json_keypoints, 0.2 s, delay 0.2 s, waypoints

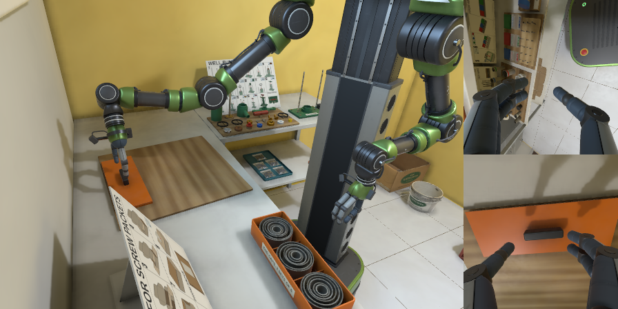R 669 -430 882, 0 1 -100, -27 -96 -1, 84, tips 0 -51 146, 12 50 147, -12 50 147. L 218 183 779, 44 -11 -89, -86 22 -46, 40, tips 0 29 145, 12 -28 147, -12 -28 147. Base. Camera 1026 439 1450, -62 -60 -51, -71 70 4
{"right": {"points": [668.8, -431.1, 1001.7, 683.3, -380.4, 882.0, 654.8, -480.6, 881.4], "thumb": [0.0, -51.3, 145.6], "index": [11.5, 49.8, 146.6], "middle": [-11.5, 50.0, 146.6]}, "left": {"points": [165.3, 196.4, 885.6, 192.5, 189.4, 765.2, 243.8, 176.0, 792.3], "thumb": [0.0, 28.7, 145.4], "index": [11.5, -27.9, 146.8], "middle": [-11.5, -27.9, 146.8]}, "base": [0.0, 0.0, 0.000]}

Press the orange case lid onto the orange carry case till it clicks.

{"right": {"points": [669.2, -436.4, 996.5, 684.0, -386.3, 876.6, 655.4, -486.6, 876.5], "thumb": [0.0, -51.5, 145.1], "index": [11.5, 50.0, 146.6], "middle": [-11.5, 50.2, 146.6]}, "left": {"points": [165.1, 197.3, 885.3, 192.5, 190.1, 765.0, 243.6, 176.9, 792.0], "thumb": [0.0, 28.9, 145.4], "index": [11.5, -27.6, 146.9], "middle": [-11.5, -27.6, 146.9]}, "base": [0.6, -0.6, 0.000]}
